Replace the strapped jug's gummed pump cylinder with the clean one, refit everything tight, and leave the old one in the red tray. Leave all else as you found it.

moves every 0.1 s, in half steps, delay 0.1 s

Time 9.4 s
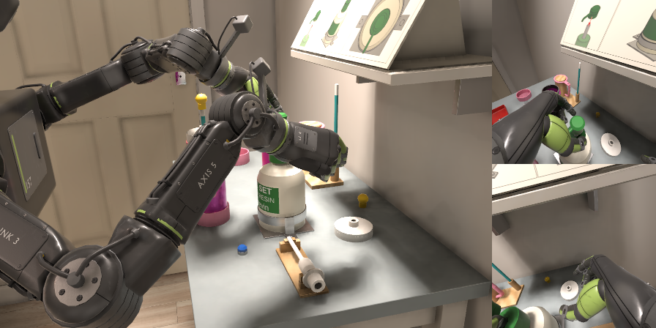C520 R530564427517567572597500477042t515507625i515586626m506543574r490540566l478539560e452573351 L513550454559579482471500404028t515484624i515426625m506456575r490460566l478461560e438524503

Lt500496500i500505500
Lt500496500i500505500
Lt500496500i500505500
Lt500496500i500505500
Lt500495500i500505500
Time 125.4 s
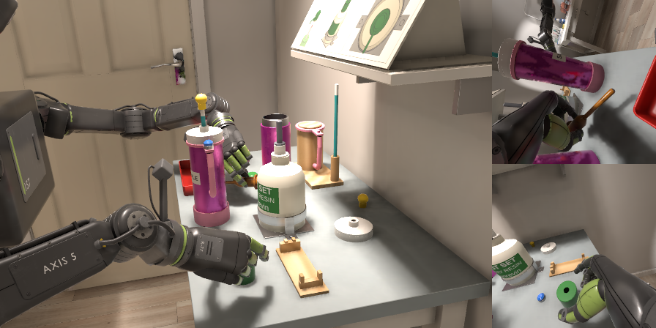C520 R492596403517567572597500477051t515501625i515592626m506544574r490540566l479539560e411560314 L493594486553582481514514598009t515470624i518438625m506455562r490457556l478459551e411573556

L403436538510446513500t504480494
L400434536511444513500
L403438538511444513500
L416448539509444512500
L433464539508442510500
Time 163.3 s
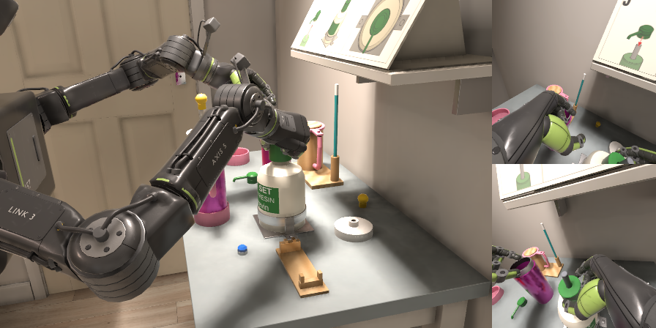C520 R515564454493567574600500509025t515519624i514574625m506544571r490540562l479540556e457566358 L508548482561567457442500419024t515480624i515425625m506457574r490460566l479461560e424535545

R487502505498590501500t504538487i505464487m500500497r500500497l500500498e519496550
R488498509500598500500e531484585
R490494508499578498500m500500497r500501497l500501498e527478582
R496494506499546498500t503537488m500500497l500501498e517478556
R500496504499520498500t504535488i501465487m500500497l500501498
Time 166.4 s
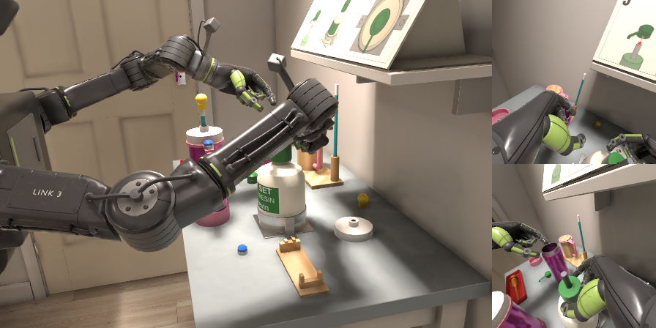C520 R516564454449567554572500569036t515512624i515581625m506544574r490540566l479540559e463561377 L508548482561567457442500419024t515480624i515425625m506457574r490460566l479461560e424535545

R497498499498506501500t500501500i500498500
R497498499500514500500t500511499i501489499m500500499r500500499
R495500498500526500500t500504500i500496500m500500501r500500501
R493498494500548500500t500499500i500496500
R490500495498566501500t501511499i501490499m499500500r500500499
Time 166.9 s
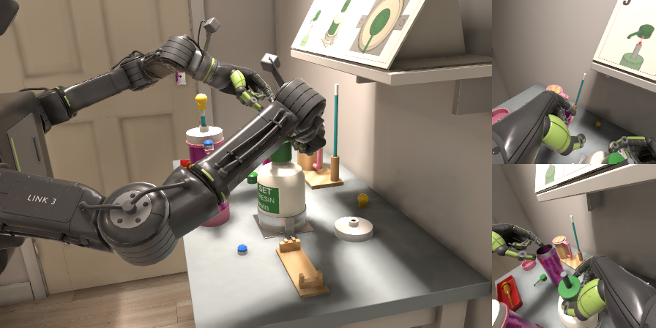C520 R516564454457567561582500557029t515516624i515575625m506544574r490540566l479540559e462563372 L508548482561567457442500419024t515480624i515425625m506457574r490460566l479461560e424535545

R486500497500572500500t502527494i503476494m500500497r500500497l500500498
R485500499500574500500t504540487i505464486e482510460
R485498501500576500500i505464486m500500497r500500497l500500497e495510491
R486498503498580501500t504539487i504462485m500500497r500500497
R486498508498592501500m500500497l501501498
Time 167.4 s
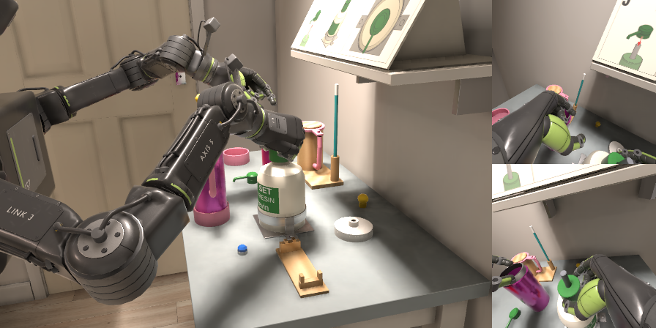C520 R515564454505567574600500493025t515519624i516574625m506544571r490540563l479540556e456566358 L508548482561567457442500419024t515480624i515425625m506457574r490460566l479461560e424535545

R488498509500596500500m500500497r500500497l501501498
R490496508501572497500t504536488i502464486m500500497l500501498e525478576
R496494506499542498500t505535489i502465487m500500497r500501497l500500498e516476552
R500494504497520499500t505534490i501466488m500500497r500501497l500500498
Ri500465487m500500497l500501498
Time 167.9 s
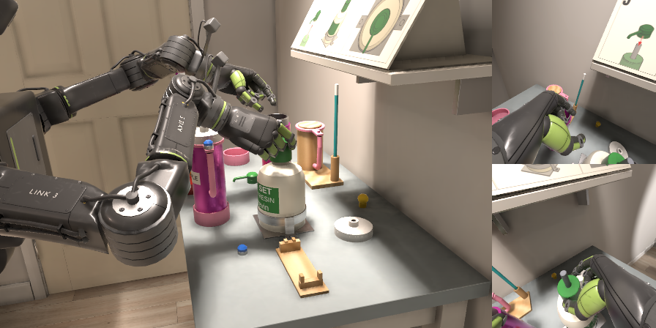C520 R514564454546567558578501437025t514519624i518574625m506544566r490541559l479541553e462563372 L508548482561567457442500419024t515480624i515425625m506457574r490460566l479461560e424535545

Rt506534490i501466488m500501498r500501498
R503494503499500498500t506535489i498465487m500501498l500501499
R498498501500500500500
Rt507535489r499501499
Ri494465486
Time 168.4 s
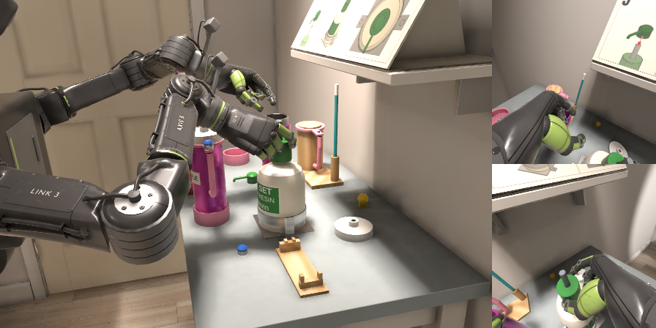C520 R513565453547567558577501436025t516518624i527573626m506545563r490542556l478542551e462563373 L508548482561567457442500419024t515480624i515425625m506457574r490460566l479461560e424535545

hold
Rt505529492i494466487r500501500
R502494506499498498500t502511498i497488497
R504494505497496499500t501499500i505500500r500499500
R501498502497486499500t502497500i510502501r500499500
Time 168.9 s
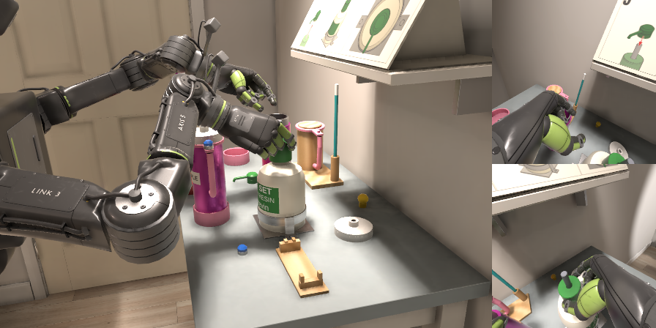C520 R514564454547567558577501437027t515517624i519573625m506545563r490543556l478542551e462563373 L508548482561567457442500419024t515480624i515425625m506457574r490460566l479461560e424535545

R503496501500474500500t502496500i506504501
R507500497499442503500t501493500i499507500m500499505r500499502l500500502
R511502496499412503500t499496500i495508500m500498507r500499506l501498505e472510416
R512498491503408501500t499499500i493503499m500499509r500499505l500499503e473506431
R510494494504418499500t499501500i492500499m500500506l501498505e487500466
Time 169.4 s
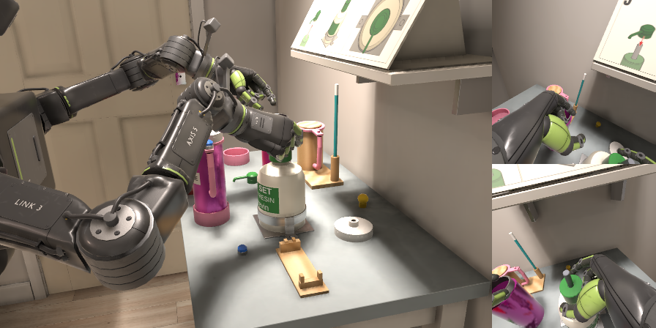C520 R515565455514568572598501481037t516511624i523582626m506543568r490541560l478541554e458564361 L508548482561567457442500419024t515480624i515425625m506457574r490460566l479461560e424535545

R508494499502426499500m500501504r500500502l500499504e499500498
R510496503502426499500i496500500m500500502r500500502l501499503
R508494505502428499500r500500502l500500502
R508498505502428499500m500500501r500500502
R504494505502440499500r500500502
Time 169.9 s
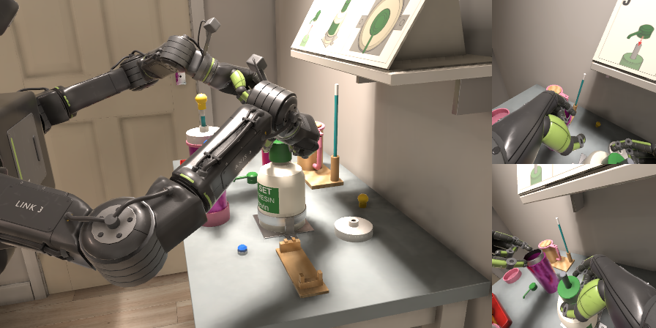C520 R516564454465567565588501547036t515512624i516582626m506543574r490540564l478539559e459564363 L508548482561567457442500419024t515480624i515425625m506457574r490460566l479461560e424535545

R500496504502458499500t500501500r500500502
R496496501501478497500
hold
R497498499500498500500
hold
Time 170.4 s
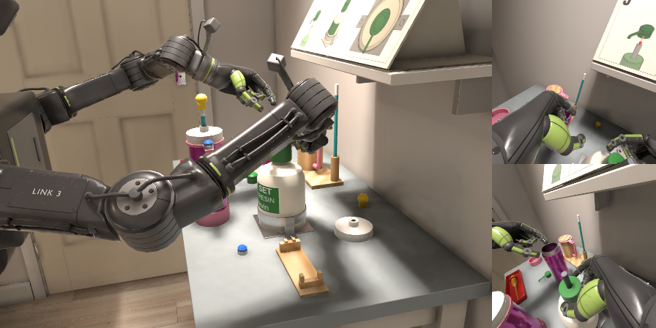C520 R516564454449567554572500569035t515512624i515582626m506544574r490540566l478539559e463561376 L508548482561567457442500419024t515480624i515425625m506457574r490460566l479461560e424535545

hold
R498498501499502498500t500502500i500498500
R497498499499506498500t499507500i499492500
R497498497500516500500t500510499i500490499m500500499r500500499l501500499
R496500495498526501500t500499500i500496500m500500501r500500501l501500500
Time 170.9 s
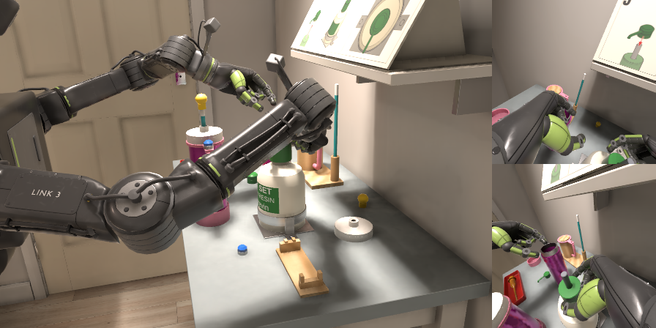C520 R516564454450567555574500567030t515515624i515577626m506544574r490540566l478539559e463561375 L508548482561567457442500419024t515480624i515425625m506457574r490460566l479461560e424535545

R494500496498546501500t500503500i500495500m500500501
R490500495500564500500t501519497i502481496m500500498r500500498l500500499
R486498497500572500500t503534491i504468489l500500497
R484498498500574500500t504540487i505463485m500500497r500500497e482508458
R485498501500574500500m500500497r500500497l501500498e494510490
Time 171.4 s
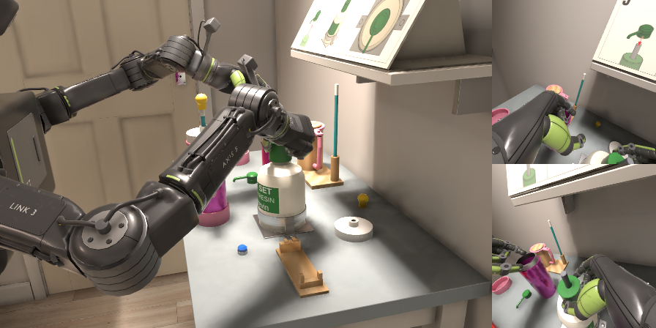C520 R515564454484568572598500522026t515518624i515573625m506544572r490540564l479540557e457564359 L508548482561567457442500419024t515480624i515425625m506457574r490460566l479461560e424535545

R486498503500578500500t504539487i506461484m500500497r500500497l501501498e506504517
R486498508500588500500m500500497r500500497l501501498e521490548
R487496510500596500500t504537488i504463485m500500497r500500497l500500498e531486587
R488496507500576500500t503534490i506467488m500500497l500500498e527478582
R493496505500546500500t503529492i505471491m500500497r500501497l500500498e516480554
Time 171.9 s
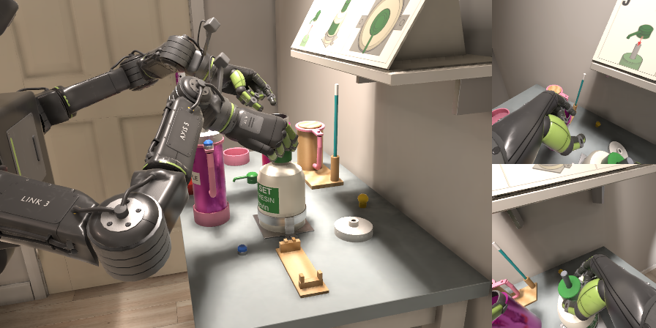C520 R514564454539567563585500447025t514518624i514573625m506544567r490540560l479540554e460564366 L508548482561567457442500419024t515480624i515425625m506457574r490460566l479461560e424535545

R497496503500522500500t503526494i504474493m500500497l500501498e508486527
Rt503524494i502476493m500500497
Rt503523495i503477494m500501498r500501498l500501499
R501496502498500501500t504522495l500501499
Rt503517497i502483496r500501499
R501496502498498501500t501506499i501494499r500500501
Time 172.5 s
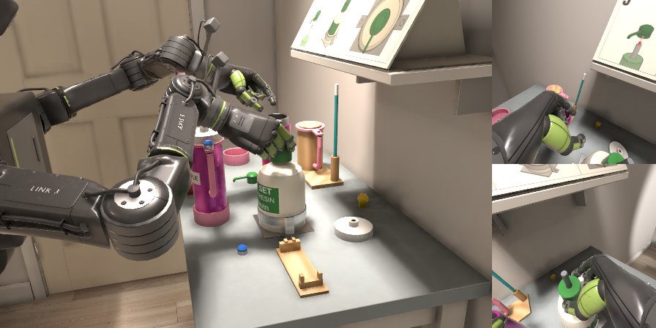C520 R514564454548566558577500436026t514517624i515573625m506545563r490542556l478542551e462561373 L508548482561567457442500419024t515480624i515425625m506457574r490460566l479461560e424535545

R501496502498494501500t500499500i500501500m500499501r500499501l500499501
R500496500500486500500t500497500i500503500
R502498499501472502500t500496500i500505500
R507500497499442503500t501494500i501507500m500499505r500500503l500500502
R511500496499414503500t501496500m500500506r500499503l500499503
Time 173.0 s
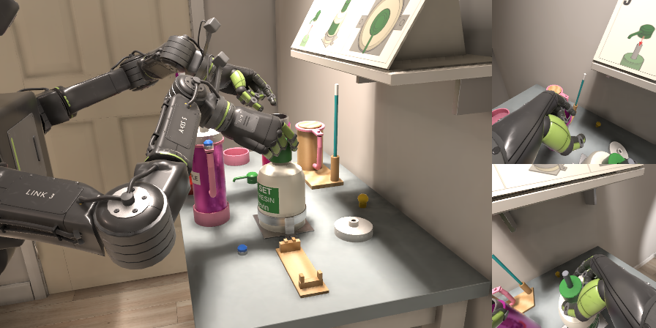C520 R514564455537567564587500450032t514514624i515578625m506544564r491541557l478541552e461562369 L508548482561567457442500419024t515480624i515425625m506457574r490460566l479461560e424535545

R510498494501410502500t501499500i500502500m500500506r499501505
R509494495503418501500m500501505r500500505l501497504
R510494498502424499500m500500504r500500504l501498503
R511494502502426499500t500501500m500500503r500499503l501499503
R508496505502426499500r500500502
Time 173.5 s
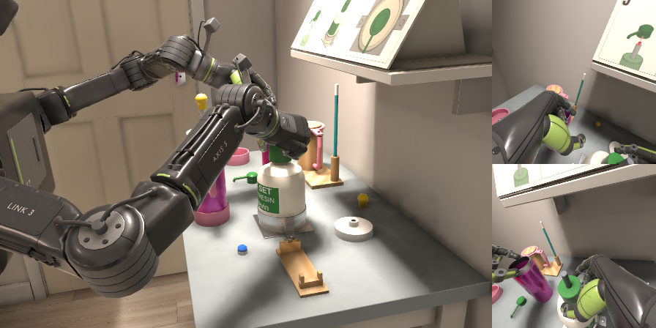C520 R516564454482568571597501523036t515512624i515582625m506543573r490540564l479538557e457564358 L508548482561567457442500419024t515480624i515425625m506457574r490460566l479461560e424535545

R507496506502428499500
R502496506502440499500l500501501
R500494504502458499500
R499496503501476497500
hold
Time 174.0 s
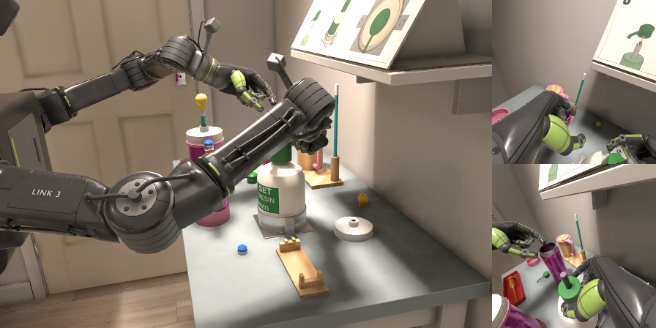C520 R516564455449567554573501568035t515512624i515582625m506543574r490540566l479539559e463561375 L508548482561567457442500419024t515480624i515425625m506457574r490460566l479461560e424535545

hold
hold
hold
hold
R497498499500502500500t500508500i500492500 L493500509t500509500i500492500
R496498500500506500500t500504500i500496500 L483502522504498499500t500511500i500489500
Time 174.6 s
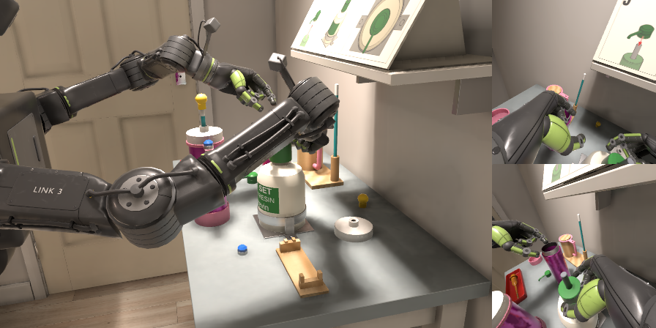C520 R516564455448567553572500570035t515512624i515581625m506543574r490540566l479539559e463560377 L508548482561567457442500419024t515480624i515425625m506457574r490460566l479461560e424535545

R496498500500514500500t501517498i502484498m500500498r500500498l500500499 L464504546508494499500
R495498498498526501500t503529493i504473493m500500497r500500497l500500497 L449510567510490498500
R492500497498548501500t504539488i505465488m500500497l501500497e481514430 L448518571511490500500e455506545
R490500497500566500500m500500497r500500497 L456524564509490501500e458506540
R487500499500572500500t505541486i503464486m500500497r500500497l501501498 L465528554506490504500
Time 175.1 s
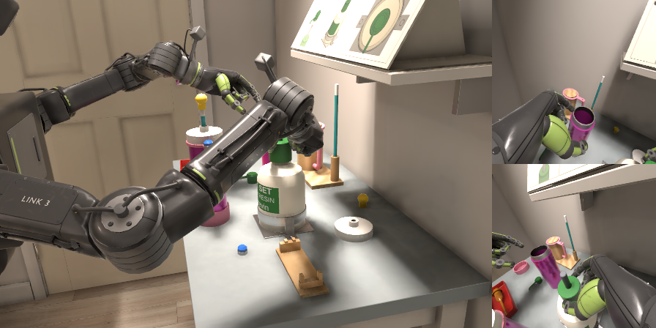C520 R516564454464568564588502547025t514518624i520573626m506543571r490540563l479539556e460563367 L498552497564569466448507415040t514491624i515415625m506457574r490460566l479461560e415537554

R484498504499574498500i499463485m500500497l500501498e482510460 L474544549503486507500
R487498505499574496500m500500497r500500497l500500498e494512490 L483558545499484509500
R486502503499578498500t506537488i506467488m500500497l500500498 L488566541499484509500
R486504508500588500500t505534490i504470490m500500497r500501497l500501498 L488578546498480511500
R487500510499596498500t505532491i503471491m500500497l500501498 L486592548497478514500
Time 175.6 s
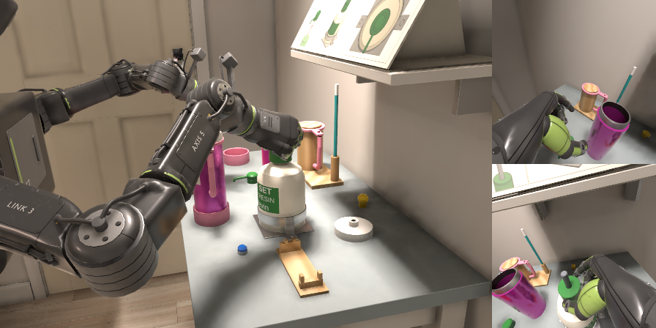C520 R515564454515568572598500480025t515518624i516574625m506544566r491540559l479540553e457564358 L493566510563574476459505409040t514491624i515415625m506457574r490460566l479461560e409542560

R491498510499576498500t504530492i502472492m500501498r499501498e527476580 L491586542497480514500e496530506
R495498508499546498500i503473492m500501498r499501498l500501499e516476554 L496572529497486510500e499522503
R497498503499522498500t505529492i504473492m500501499l500501499 L506562510e506524498
Rt505527493i504474493r500501499 L512562498501498502500e512528493
Rr500501499 L515560494e513528490
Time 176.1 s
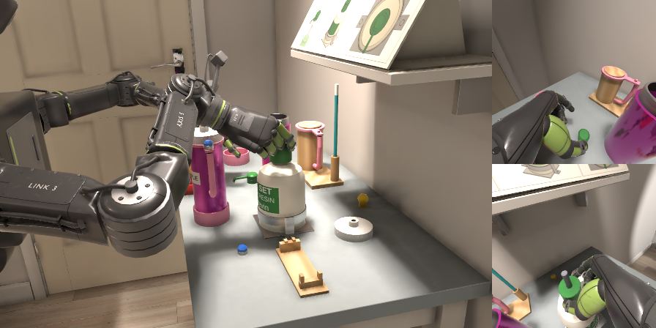C520 R514564454547567557577500437026t514519624i515574625m506545563r490542556l478542551e462560372 L493587518559578482471500404040t514491624i515415625m506457574r490460566l479461560e409550561

Rt505529492i504472491 L513556495e512526491
L509538496e510518492
L505520496e507506495
Rt505531491i504471491
R501498504t505533490i504469490
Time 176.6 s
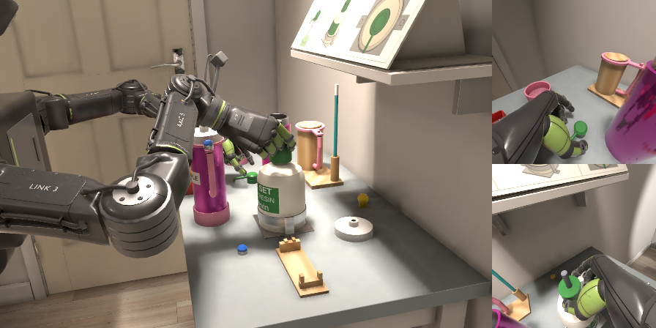C520 R514564454548567557577500436026t515518624i516574625m506545563r490543556l478542551e462560372 L496599516559579482471500404040t514491624i515415625m506457574r490460566l479461560e412555559

Rt504534490i503468490
hold
R498498501500500500500
hold
hold
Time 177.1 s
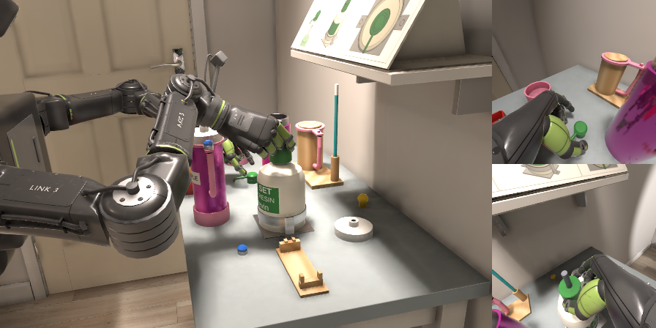C520 R514564454548567557577500436026t514519624i514574625m506545563r490543556l478542551e462560372 L496598516559579482471500404040t514491624i515415625m506457574r490460566l479461560e412555559

hold
R497498499500500500500
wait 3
Rt504532491i505469490
R500498500500498500500t502516497i503484497
R503498501499494503500t500499500i500501500
R504500500499486503500t500498500i500502500
R504500500501474502500t500496500i500504500
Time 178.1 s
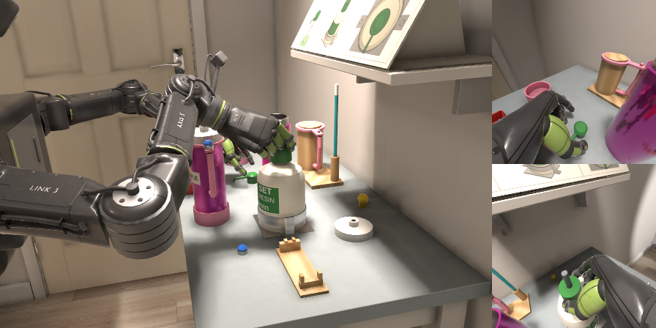C520 R514564454546567558578499438027t514518624i514575625m506545563r490543556l478542551e462560372 L496598516559579482471500404040t514491624i515415625m506457574r490460566l479461560e412555559

R507502497501448502500t501493500i501507500m500499503r500499502l500499502
R509500495501422502500m500499507r500499503l500499503
R509496490503416501500t501497500i501502500m500498507r500498507l501497504e474508433 L499498498
R508494493502422499500t500501500m500500506r500499506l501498505e485498461
R510494498502426499500m500500505l500500503
